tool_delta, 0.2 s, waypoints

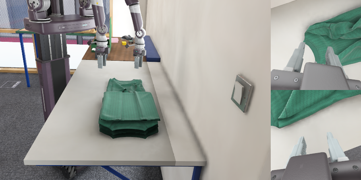R -189 465 1383, 0 100 -6, -22 -6 -97, 50. L 44 505 1519, -1 100 -9, -40 -9 -91, 50. Base. Camera 632, 2 41 91, 100 -5 0

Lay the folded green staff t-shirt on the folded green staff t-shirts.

R503458506498500492500 L499493506498501487500 B500500500
